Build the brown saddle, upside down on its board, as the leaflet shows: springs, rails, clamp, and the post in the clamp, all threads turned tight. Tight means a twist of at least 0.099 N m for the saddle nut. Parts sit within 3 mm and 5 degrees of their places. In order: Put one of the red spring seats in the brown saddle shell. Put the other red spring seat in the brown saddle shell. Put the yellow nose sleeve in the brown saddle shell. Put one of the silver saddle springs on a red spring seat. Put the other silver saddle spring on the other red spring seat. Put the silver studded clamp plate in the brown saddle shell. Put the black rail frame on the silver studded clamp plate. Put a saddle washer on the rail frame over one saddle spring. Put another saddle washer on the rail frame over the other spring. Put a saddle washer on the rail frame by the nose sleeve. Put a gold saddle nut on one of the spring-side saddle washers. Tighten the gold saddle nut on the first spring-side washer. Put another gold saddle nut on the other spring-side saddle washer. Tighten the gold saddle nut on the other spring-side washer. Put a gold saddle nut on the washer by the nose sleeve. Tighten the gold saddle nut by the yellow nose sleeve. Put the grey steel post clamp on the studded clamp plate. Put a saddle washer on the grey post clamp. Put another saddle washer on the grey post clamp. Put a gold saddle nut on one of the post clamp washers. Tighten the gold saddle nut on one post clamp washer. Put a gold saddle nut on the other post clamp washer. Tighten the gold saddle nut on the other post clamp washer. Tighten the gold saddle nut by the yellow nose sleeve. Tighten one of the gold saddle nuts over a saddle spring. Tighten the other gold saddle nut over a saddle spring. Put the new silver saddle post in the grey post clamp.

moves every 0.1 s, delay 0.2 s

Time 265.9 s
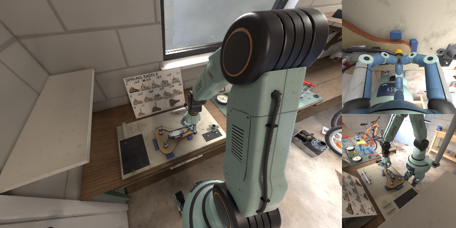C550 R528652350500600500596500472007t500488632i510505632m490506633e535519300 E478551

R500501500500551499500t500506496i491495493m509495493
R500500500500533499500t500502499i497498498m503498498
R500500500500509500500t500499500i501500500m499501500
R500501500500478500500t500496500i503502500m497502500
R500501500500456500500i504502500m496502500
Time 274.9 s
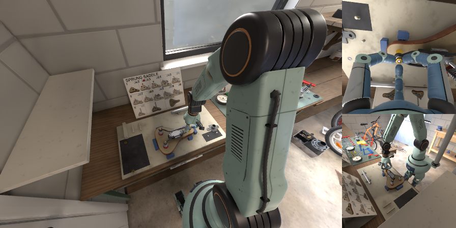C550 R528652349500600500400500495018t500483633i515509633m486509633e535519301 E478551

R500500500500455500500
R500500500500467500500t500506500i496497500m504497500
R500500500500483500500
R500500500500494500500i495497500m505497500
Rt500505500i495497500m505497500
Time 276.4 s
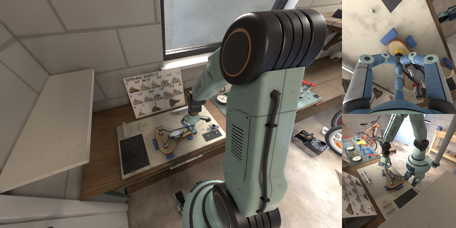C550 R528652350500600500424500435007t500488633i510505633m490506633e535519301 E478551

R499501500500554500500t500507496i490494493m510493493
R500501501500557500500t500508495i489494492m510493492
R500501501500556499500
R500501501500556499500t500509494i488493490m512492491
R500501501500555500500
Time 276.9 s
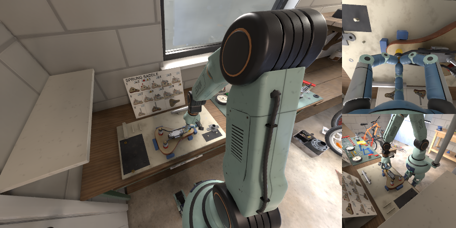C550 R528652350500600500401500510007t500489633i510505633m490506633e535519301 E478551

R500501501500556500500
R500501501500556500500
R500501501500557500500
R500501500500556500500
R500501500501556500500
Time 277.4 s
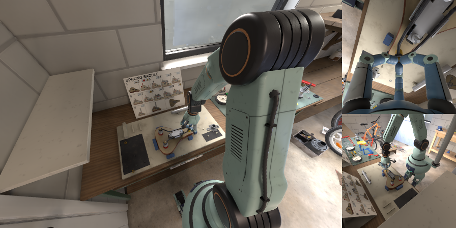C550 R528652350500600499468501595007t500489633i510505633m490506633e535519301 E478551

R500501500501557500500
R500501500500555500500
R500501500500556500500
R500501500500556500500
R500501500500555500500
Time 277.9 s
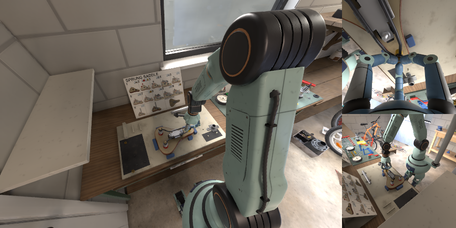C550 R528653350500600500558500582007t500489633i510505633m490506633e535519301 E478551

R500501500500555500500
R500501500500556500500
R500501500500556500500
R500501500500556500500
R500501500500554499500
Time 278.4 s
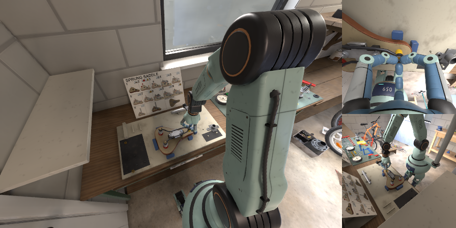C550 R528653350499600500598501479007t500489633i510505633m490506633e535519301 E478551

R500501500500554499500
R500501500500551500500t500507495i490495492m509494493
R500501500500532500500t500502499i497498498m503498498
R499501500500508500500t500499500i501500500m499500500
R499501500500479500500t500496500i503502500m497502500
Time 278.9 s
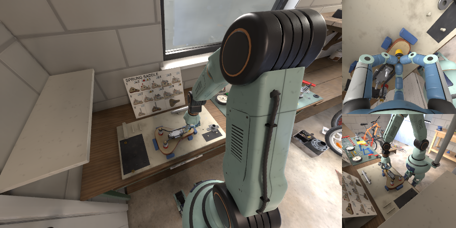C550 R528653350500600500538500408007t500489633i510505633m490506633e535519301 E478551

R500501500500456500500t500495500i504503500m495503500
R500501500500446500500i504502500m496502500
R500500500500443500500
R500500500500445500500
R500500500500444500500
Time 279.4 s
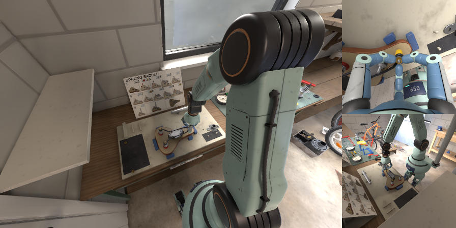C550 R528653350500600500578500437016t500484633i513508633m486508633e535519301 E478551

R500500500500444500500
R500500500500444501500
R500500500499444501500
R500500500500445500500
R500500500500444500500
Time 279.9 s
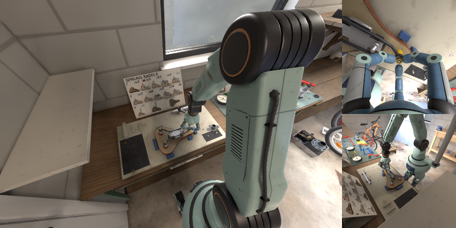C550 R528653350500600500593500537017t500484633i515508633m485508633e535519301 E478551

R500500500500445500500
R500500500500445500500
R500500500500445500500
R500500500500445500500
R500500500500444500500
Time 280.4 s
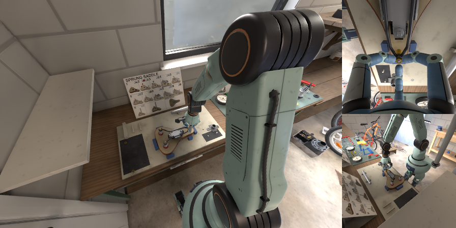C550 R528653350500600500516500599017t500484633i515508633m485508633e535519301 E478551

R500500500500444500500
R500500500499446500500
R500500500499444500500
R500500500500445500500
R500500500500445500500
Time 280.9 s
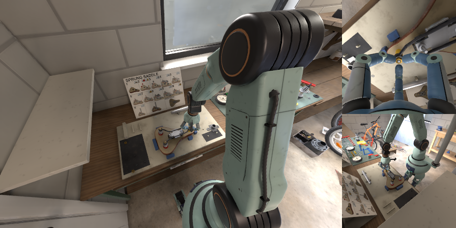C550 R528653350500600500422500563017t500484633i515508633m485508633e535519301 E478551

R500500500500445500500
R500500500500445500500
R500500500500446500500
R500500500500456500500
R500500500500468500500t500505500i495498500m505497500
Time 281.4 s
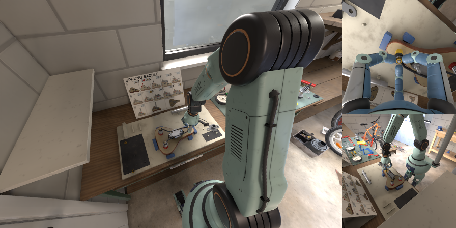C550 R528653350500600500411501455017t500484633i515508633m485508633e535519301 E478551

R500500500500482500500
R500500500500494500500t500505500i495498500
Rt500505500i495497500m505497500
Rt500500499i499499499m501499499
Rt500503497i495496496m505497496
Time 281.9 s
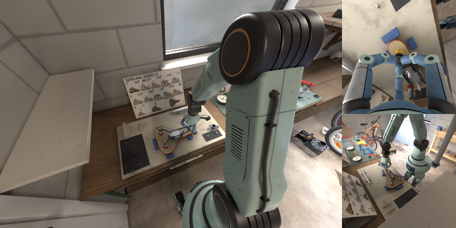C550 R528653350500600500436501423009t500488633i511506633m489506633e535519301 E478551

Ri495497495
R500501500500501500500t500504497i494497496m506497496
R500501501500506500500t500505498
R500501501500511500500t500505497i493496495m507496495
R501501501500513500500t500506497i492495495m508496495
R500501500500517500500
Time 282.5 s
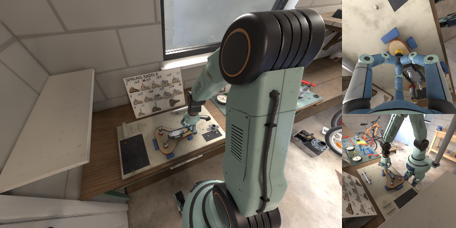C550 R528653350500600500431501427007t500488633i510506633m490506633e535519301 E478551

R500501500500532500500t500506496i491494493m509495493
R500501500500547500500t500507496i490494493m510494493
R500501500500555500500t500508495i489493492m511494492
R500501501500556500500
R500501501500557500500i488493491m512493491
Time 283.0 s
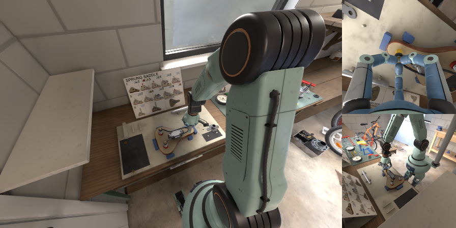C550 R528653350500600500406500467007t500489633i510506633m490506633e535519301 E478551

R500501500500556500500t500509494i487492490m513493490
R500501500500555500500
R500501501500555500500
R500501501500557500500
R500501501500556500500
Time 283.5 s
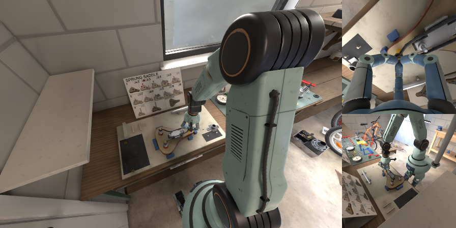C550 R528653350500600500424500565007t500489633i510506633m490506633e535519301 E478551

R500501501500556500500
R500501501500556500500
R500501501500555500500
R500501501500556500500
R500501501500555499500
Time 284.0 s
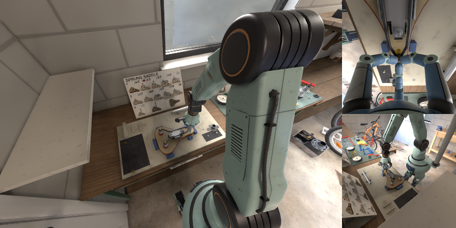C550 R528653350500600500529501596007t500489633i510506633m490506633e535519301 E478551

R500501501500556499500
R500501501500556500500
R500501501501556500500
R500501501501557499500
R500501501500556500500
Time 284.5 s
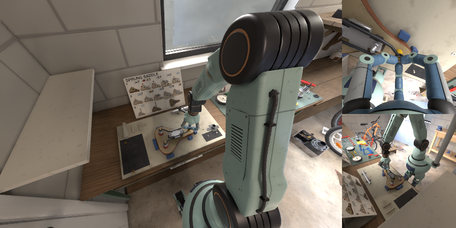C550 R528653350499600499597501523007t500489633i510506633m490506633e535519301 E478551

R500501501500555500500
R500501501500556500500
R500501501500556500500
R500501501500553500500t500507496i490494493m510494493
R500501500500532499500t500502499i496498498m504498498
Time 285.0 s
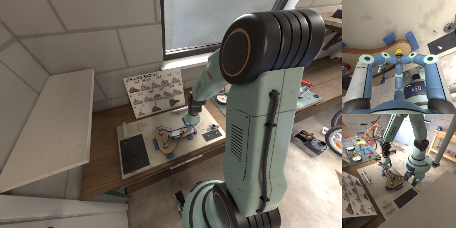C550 R528653350499600500569501427007t500489633i510506633m490506633e535519301 E478551

R500501500500508499500t500499500i501500500m499500500
R500501501500479500500t500497500i503502500m497502500
R500501501500456500500t500495500i505503500m495503500
R500501500500446500500
R500500500500445500500
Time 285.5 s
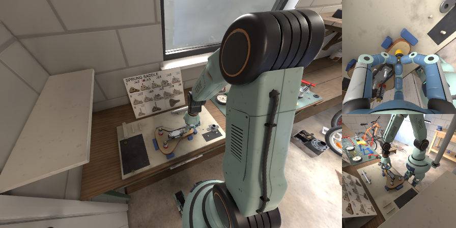C550 R528653350500600500556500417011t500487633i511507633m488506633e535519301 E478551

R500500500500446501500i501500500m499501500
R500500500500444501500
R501500500500445500500
R500500500500445500500m501500500
R500500500500444500500
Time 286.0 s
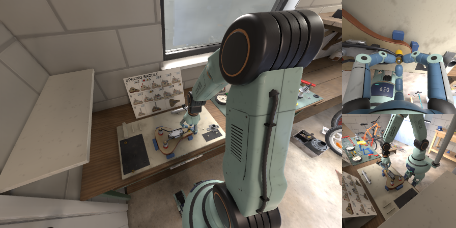C550 R528653350500600500600500507018t500483633i515509633m485509633e535519301 E478551

R500500500500444500500
R500500500500446500500
R500500500500445500500
R500500500499444500500
R500500500499445500500
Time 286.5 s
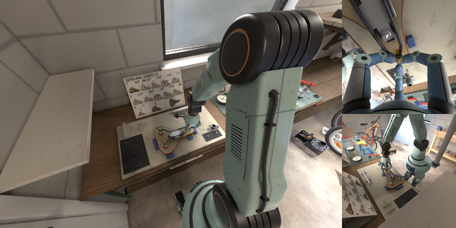C550 R528653350500600500544500590018t500483633i515508633m486509633e535519301 E478551

R500500500500445500500
R500500500500445500500
R500500500500445500500
R500500500500445500500
R500500500500444500500
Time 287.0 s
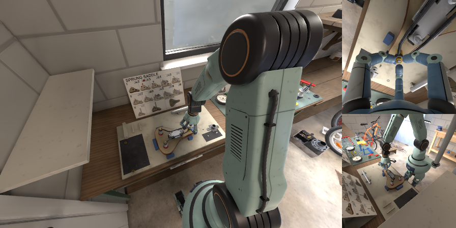C550 R528653350500600500444500583018t500483633i515508633m486509633e535520301 E478551

R500500500500445500500
R500500500500446500500
R500500500500445500500
R500500500500445500500
R500500500500446500500
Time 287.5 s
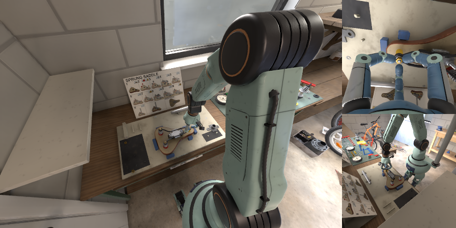C550 R528653350500600500400500494018t500483633i515508633m486509633e535519301 E478551

R500500500500456500500
R500500500500468500500t500505500i495497500m505497500
R500500500500482500500
Rt500505499i495497499m505497499
Rt500505500i495497499m505497499
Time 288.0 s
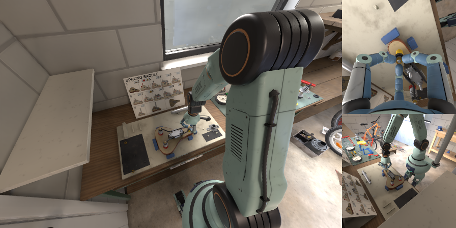C550 R528653350500600501435500424013t500486633i513507633m488507633e535519301 E478551

Ri499500499m501499499
Rt500502498i495497496m505497496
Rt500502497i494497496
hold
R500501500500505500500t500503497i494497496m506497496
R500501499500511500500t500504497m507497495
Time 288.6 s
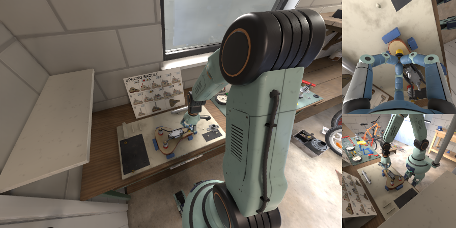C550 R528653350500600501437501423007t500489633i511506633m490506633e535519301 E478551

R500501499500515500500i493496495m508496495
R500501499499519500500t500505497i492496495
R500501499499534500500t500506496i491496494m509496494
R500501500500548500500
R500501499500555500500t500507495i490495493m511495493
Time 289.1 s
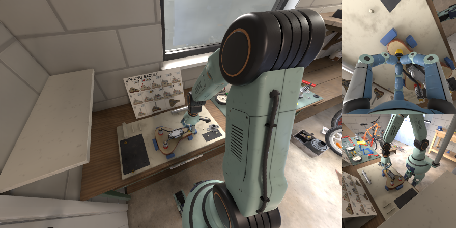C550 R528653350500600500422500438007t500488632i510505633m490505633e535519301 E478551

R500501499500555500500
R500501500500555499500t500508495i489494492m512494492
R500501500500555499500t500508494i488494491m513494491
R500501499500556500500
R500501499500556500500t500509493i487493490m514493489
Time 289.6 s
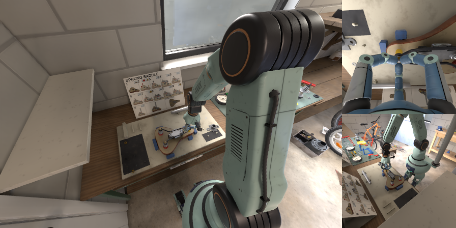C550 R528653350500600500404500530007t500489632i510505633m490506633e535519301 E478551

R500501500500557500500
R500501500500557500500t500510492i485492488m515492488
R500501500500555500500
R500501500500555500500t500511492i484491488m517492487
R500501500500555500500t500512491i484491487m517491486
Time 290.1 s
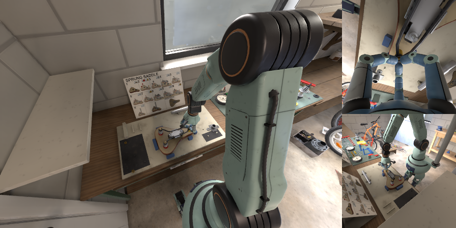C550 R528653350500600500479500598007t500489632i510505633m490506633e535519301 E478551

R500501500500555500500i483491486m518491485
R500501500500556500500
R500501500500555500500
R501501500500556500500
R501501500500556500500
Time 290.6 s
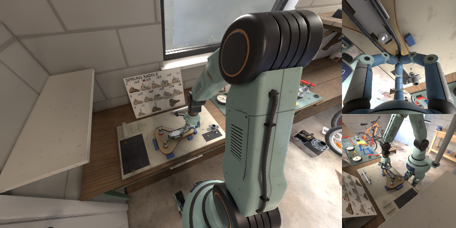C550 R528653350500600500574500568007t500489632i510506633m490506633e535520301 E478551

R500501500500556500500
R500501500500555500500
R500501500500556500500
R500501500500555499500
R501501500500555499500
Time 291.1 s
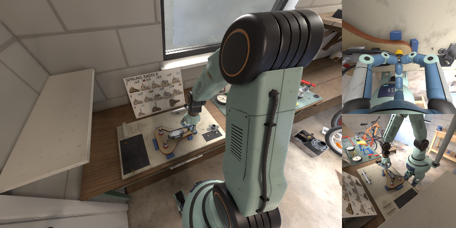C550 R528653350499600500598501480007t500489632i510505633m490506633e535519301 E478551

R501501500500553500500
R501501499500533500500t500513490
R501501499500512500500
hold
hold
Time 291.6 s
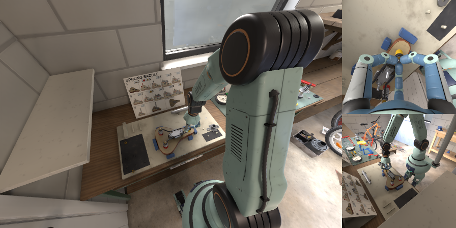C550 R528653350500600500539500408007t500489632i511505633m490506633e535519301 E478551

R500500500
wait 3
Rt500511491i485492488m516492487
Rt500505497i493496496m507497496
Rt500499500i501500500m499500500
Rt500497500i502501500m498501500
Rt500495500i504503500m496503500
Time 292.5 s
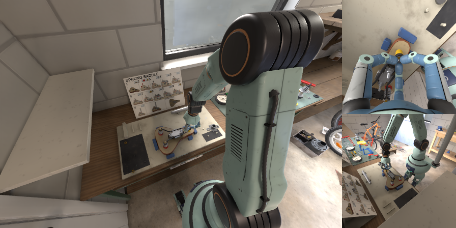C550 R528653350500600500535500406007t500488633i511505633m490506633e535519301 E478551

Rm496503500
Rm497502500
hold
hold
hold
R503495500500498500500
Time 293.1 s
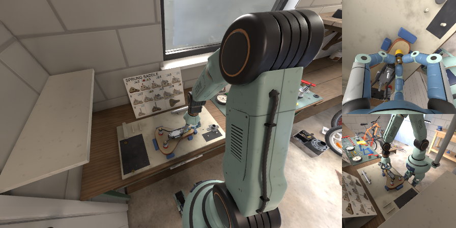C550 R528653350500600500534500406017t500484633i515508633m486508633e535519301 E478551

R507492501500496500500t500494500i504503500m495503500
R515496503500491500500t500487502i511506500m489506500
R524501506500485500500t500488501
R535505509500478500500t500493500
R543508510500473500500t500498499
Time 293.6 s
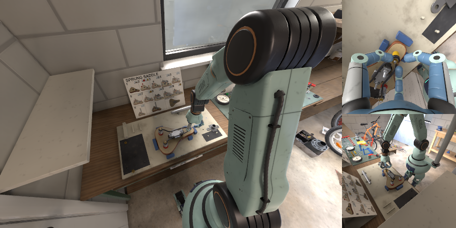C550 R533651351500600500544500410032t500475634i520512633m479512633e537518300 E478551

R547509511500470500500
R548509511500469499500
R548509511500469499500
R544508511500471499500
R539507509500475499500
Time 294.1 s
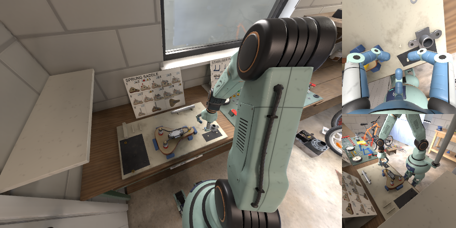C550 R557656356499600500583500444042t500471633i525514633m475514633e546522306 E478551

R529507506500481500500
R517509504501488500500
R509511502501494499500
R503508501
hold
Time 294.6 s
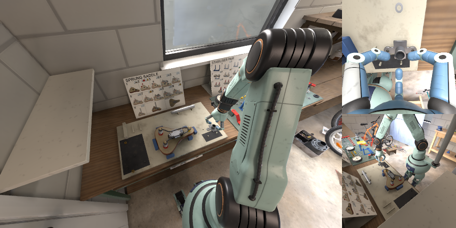C550 R573660360499600500597500478042t500471633i526514633m475514633e555527312 E478551

R500500500500500500500
hold
hold
R500509501
R500516501500501500500
R500517501
